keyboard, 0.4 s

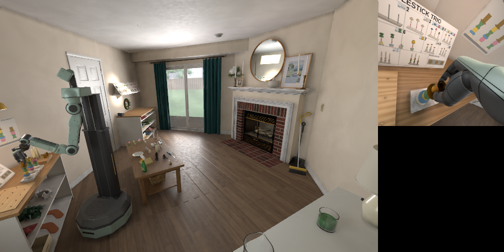R -1560 670 1291, -1 100 1, -97 -1 24, 16, tips 20 32 149, 21 81 150, 8 53 84, -14 51 75. Base. Camera 853, -1 29 96, 100 4 0

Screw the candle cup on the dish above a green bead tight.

> x5 thumb -19 7 0 index 18 -7 0
